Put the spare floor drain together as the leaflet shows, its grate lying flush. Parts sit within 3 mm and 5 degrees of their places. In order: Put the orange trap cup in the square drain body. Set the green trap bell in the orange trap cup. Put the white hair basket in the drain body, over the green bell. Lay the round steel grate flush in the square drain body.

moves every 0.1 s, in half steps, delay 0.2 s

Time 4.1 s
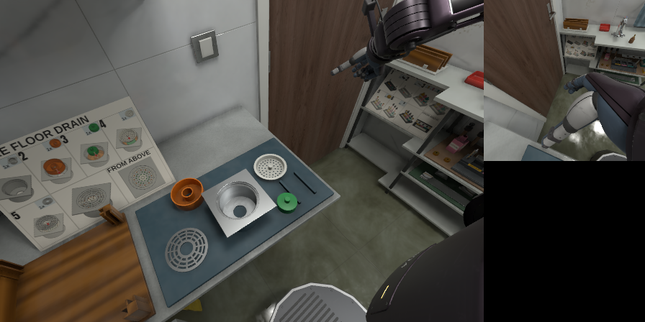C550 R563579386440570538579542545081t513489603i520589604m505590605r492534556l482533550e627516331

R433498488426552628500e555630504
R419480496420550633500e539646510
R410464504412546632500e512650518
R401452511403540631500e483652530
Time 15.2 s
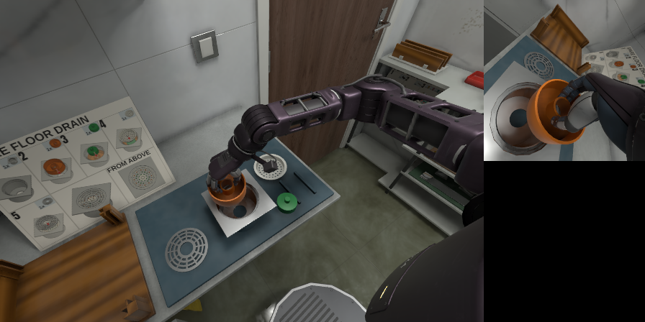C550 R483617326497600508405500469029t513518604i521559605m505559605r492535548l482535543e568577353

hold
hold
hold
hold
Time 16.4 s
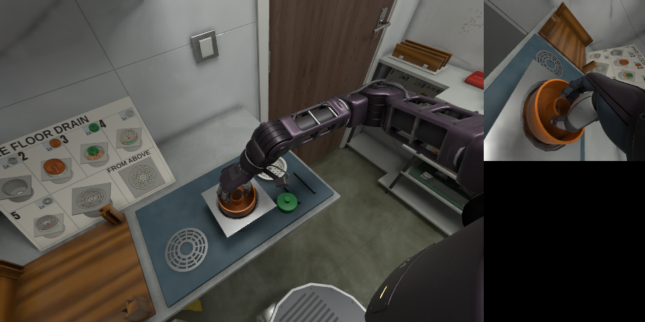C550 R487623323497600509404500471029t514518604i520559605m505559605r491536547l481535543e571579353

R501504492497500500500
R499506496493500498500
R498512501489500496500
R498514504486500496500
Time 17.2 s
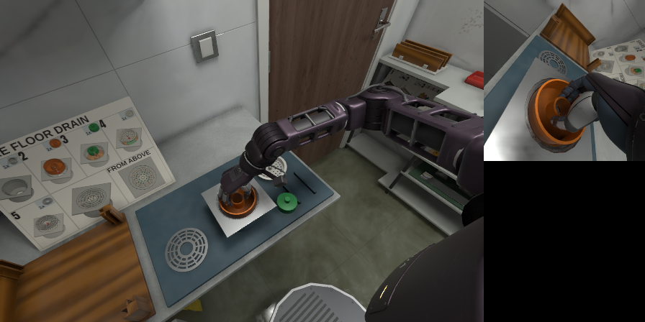C550 R487627323500600501404500471029t513518604i520559605m505559605r491536547l481535543e572582352

hold
R500514497
R500528497
R500542497
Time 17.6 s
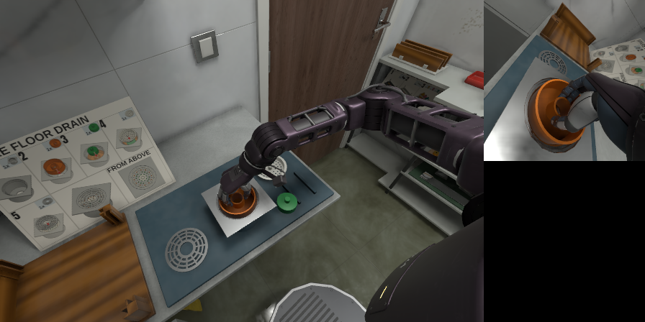C550 R487627323500600501404500471029t513518604i520559605m505559605r491536547l481535543e572582352

R497542497500500500500
R497542497
R499536498498500501500t501518495i499491498m500492497
R500522497t500506499i499497499m500497499
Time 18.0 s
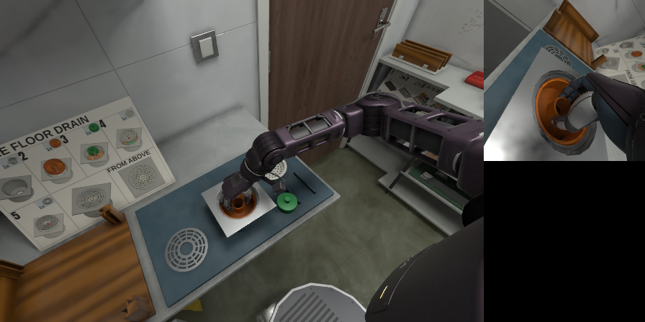C550 R487635323500600500404500470029t513518604i520559605m505559605r491536547l481535543e572585351

R500508497t500499500i500501500m500501500
Rt500497500i500503500m500503500
Rt500496500i500505500m500504500
hold
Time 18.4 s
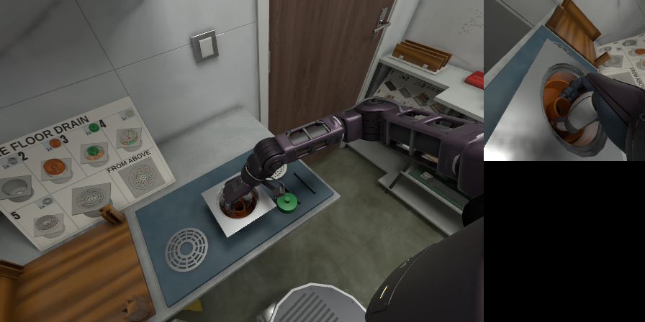C550 R487639323499600500404499470032t512516605i520560605m505560605r491536547l481535543e572588350

Ri500502500m500503500
Rm500503500
R499496498m500503500
R499478498
R500452497m500503500
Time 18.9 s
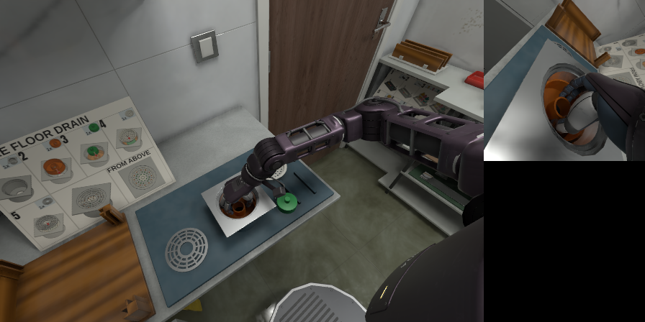C550 R487639323499600500404499470038t512513605i520564605m505563605r491536547l481535543e572588350

R500422497
R506408498502498499500t500506500i500495500m500496500r501498509l501497508e504446520
R528414500507488505500
R555436501512478511500
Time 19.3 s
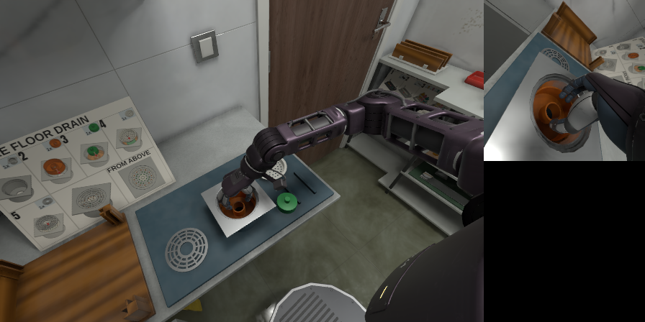C550 R487626323499600500405499470038t512513605i520563605m505565605r491535548l482535544e572581352

R575460503514470514500i500499500m500499500r500500502l500500502
R579476505517468514500t501509498i499495499m500496499r500500499l500501499
R581486504518466516500t500504499i500498499m500498499r499500500l500501500
R578490503518468516500t501511498i499494499m500494499r500500498l500500498
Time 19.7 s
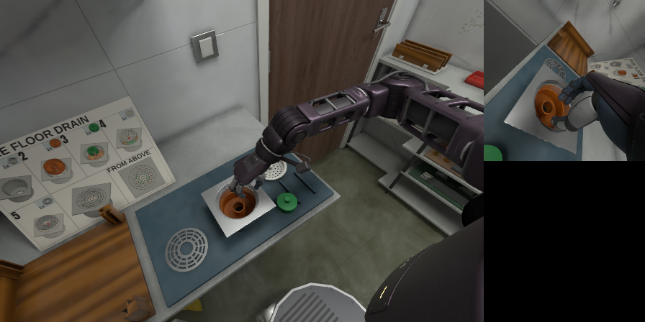C550 R498617324491599507410495456029t512518605i520559605m505561605r492534556l482532550e582576355

R578494503517468514500t500497501i500502501m501500501r500500501l500500501
R576502505517468514500
R568532504514470514500r500500501l500500501
R557560503512476511500m500501500
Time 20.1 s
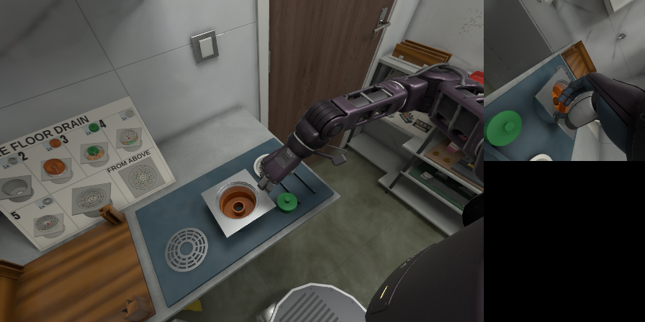C550 R513615326478596516422493437020t513525604i519556605m505557605r492534555l482533549e600574355

R534570501508486506500
R513562500504494502500
R502538499
hold
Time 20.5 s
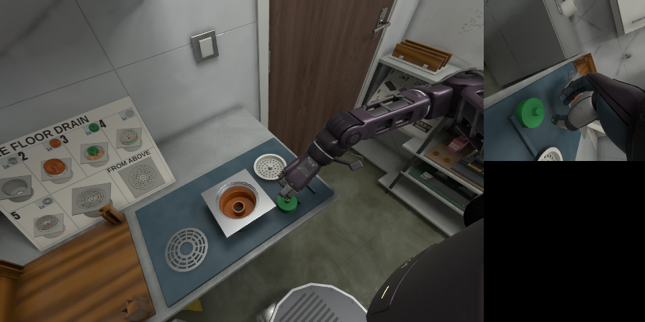C550 R522627327469593519433492426026t513520604i520558606m505559605r492534555l482533550e614576350

hold
hold
R497516500
R497534500
R497542500
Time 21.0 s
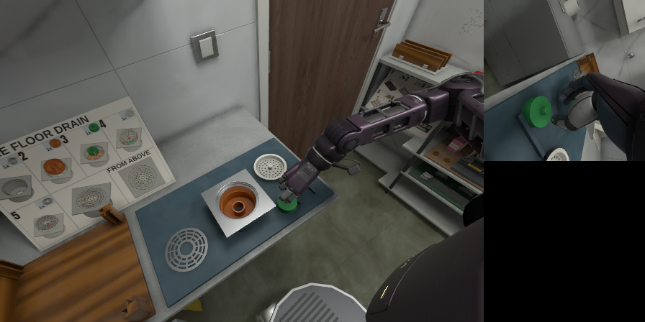C550 R522629327469593519433493426026t513520605i520558606m505559605r492534555l482533550e613577350

R499538498
R500524497
hold
R499500498
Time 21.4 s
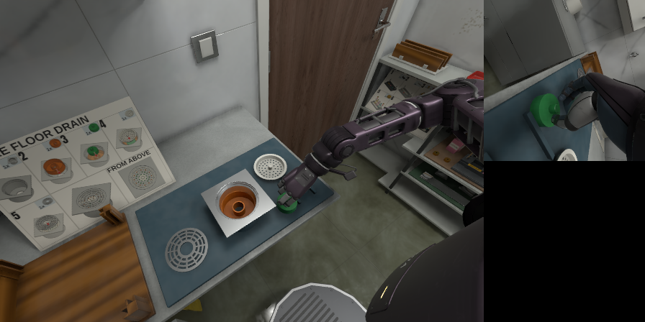C550 R522637327469593519433493426026t513520605i520558606m505559605r492534555l482533550e613581349

Rt500505500i500494500m500495500
hold
Rt500505500i500494500m500495500
Rt500504500i500494500m500495500
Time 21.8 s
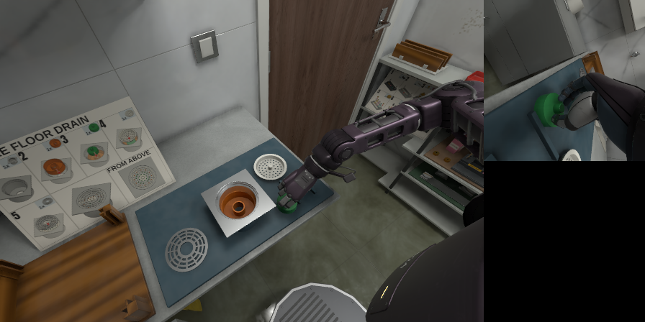C550 R522637327469593519433493426022t513522605i520556606m505557605r492534555l482533550e613581349

Rt500504500i500494500m500495500
Rt500504500i500494500m500495500
Rt499500500i500499499m500494500
Rt500505499i500496499m500498499
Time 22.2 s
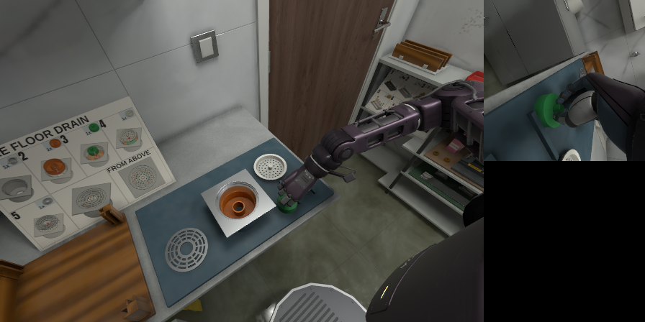C550 R522637327469593519433493426012t513526605i520550606m505551606r492534555l482533550e613581349

Rt501512496i499493497m499496497r500500498l500500499
Rt502518494i498490497m499494496l501500498
Rt501514495i498493497m499494497r500500497
Rl501500498
Ri498492497r500500498l501500498
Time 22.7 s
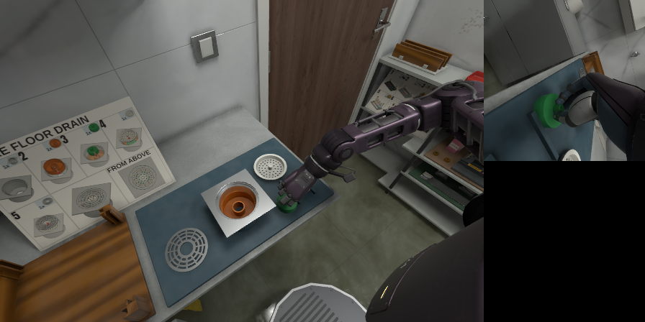C550 R522637327469593519433493426009t512527604i520548606m505550605r492534554l482533549e613581349

Rr500500498
Rt502514495r500500498l500500498
Rr500500498l500500498
R499490498t502515495i499491497m500494497r500500498
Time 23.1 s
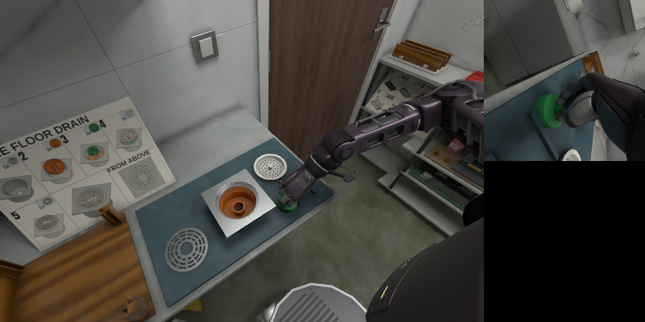C550 R522637327469593519433493426009t512528604i520549606m504549605r492534551l483533547e613581349

R499474498m500493497r500500498l500500498e502480506
R499450498r500501498
R499428498t502516495l500501499
R497410497i498491497l500501499
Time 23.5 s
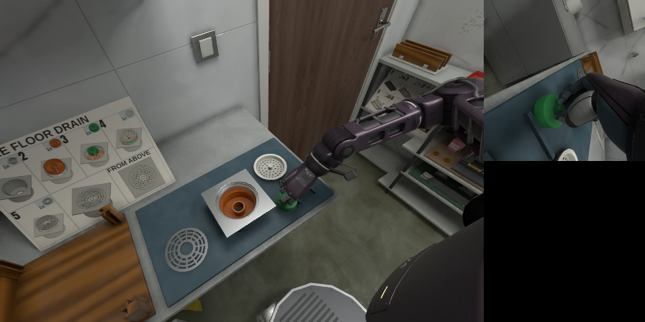C550 R522634327469593519433493426009t512528604i520548606m505549605r492534549l482533545e613579350

R492400496498498501500r499501499
R471414496499496498500t503517494i497490496l500501499
R437444492499494498500m500492497
R406478486500492500500r500501499
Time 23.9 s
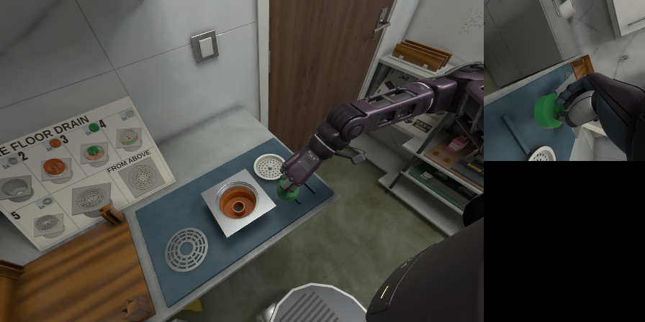C550 R521615327469593518433492426008t512528604i520548606m505549605r492535548l482534543e612571352

R392498485500490500500t503518493m500492496
R395510485500492500500
R402514487500492500500e399512503
R417516487500494503500e418510497
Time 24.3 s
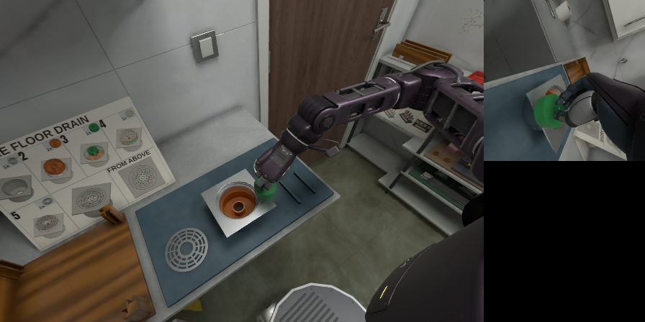C550 R504612325468593516437493422008t513528604i519548606m505549605r492536547l482535543e597572355

R436512491501494502500
R460510492
R481504495
hold
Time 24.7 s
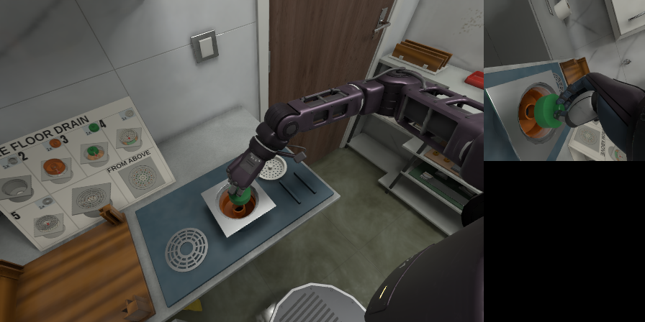C550 R488615324468593515441492420008t513528604i519549606m505549605r492536547l482535543e578575355

hold
Rt501517494i498489496m500493497
R499502496
R499514496497500500500
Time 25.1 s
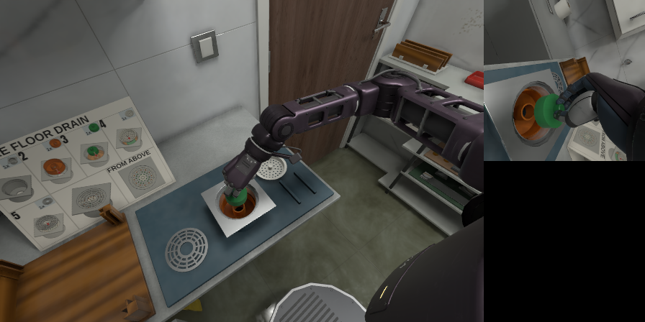C550 R488616323467593515441492420008t513528604i519549606m505549605r492536547l482535543e577575355

R499530496495500497500
R499542496493500495500
R499544496496500495500
R499542496497500497500
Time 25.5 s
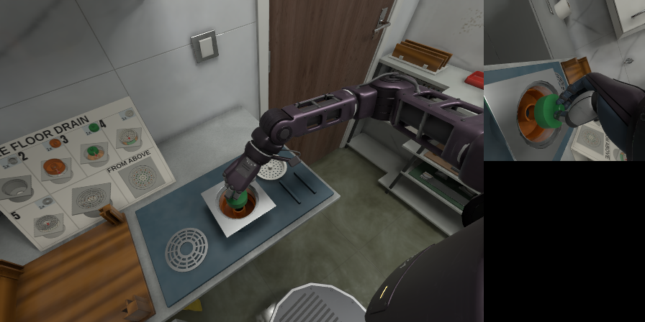C550 R487621323469594512441491420008t512528604i519548606m505549605r492536547l482535543e577578354

R500536497
R500532497
R500530497
R499530496
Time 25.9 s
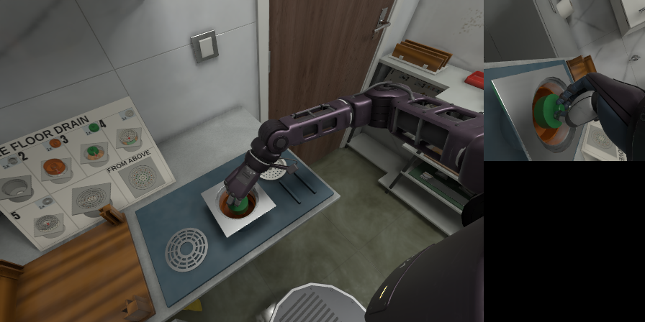C550 R488627323470595511441491420008t512528604i519548606m505549605r492536547l482535543e576581353

R499526498
R499516498
hold
hold
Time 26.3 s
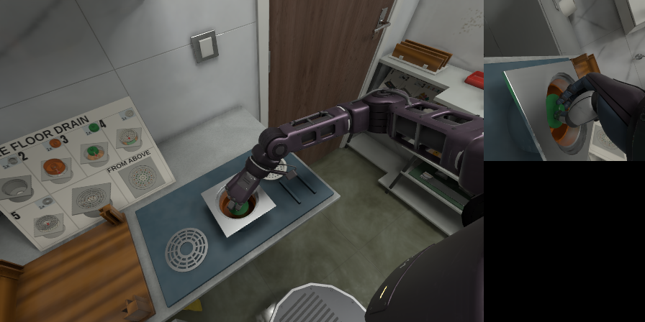C550 R487633323470595511441491420008t512528604i519548606m505549605r492536547l482535543e576585352

hold
R500500497t501509497i499494498m500496498
Rt499500500i500499500m500499500
Rt500498500i500502500m500502500
Rt500496500i500504500m500504500
Rt500494500i500510500m500508500r500500501l500500501
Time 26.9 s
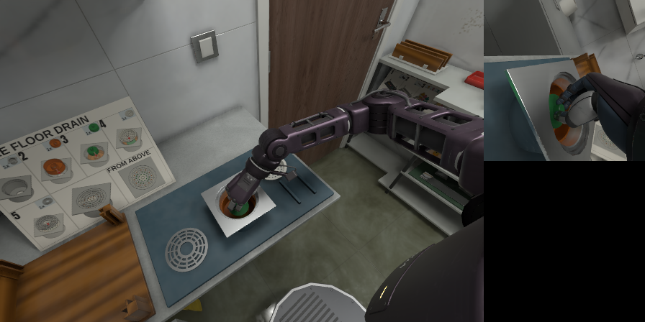C550 R488634323470595511441491420010t512527604i519549606m505549605r492536547l482535543e576585352

Rt501494500i500509499m500507500r500497503l501498502
Rt501498500i500505499m500504500r500498505l500499504
Rr500499503l500499503
R499488498i500499500r500500502
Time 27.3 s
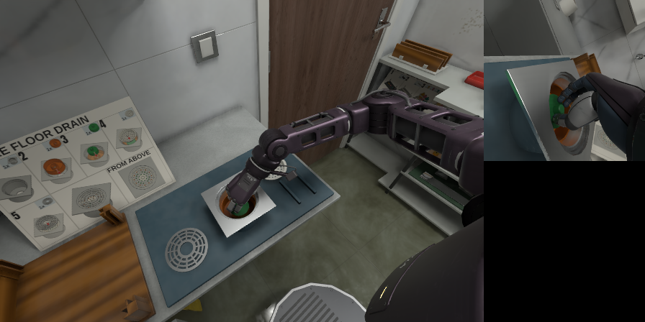C550 R488634323470595511441491420024t512520605i520558605m505557605r492534549l482534544e576585352

R499468498t500501500r500501503l500500503
R503444503t500499500i500501500m500502500
R511426514500504500500r500501503
R526432535503512500500r500500502e537456516
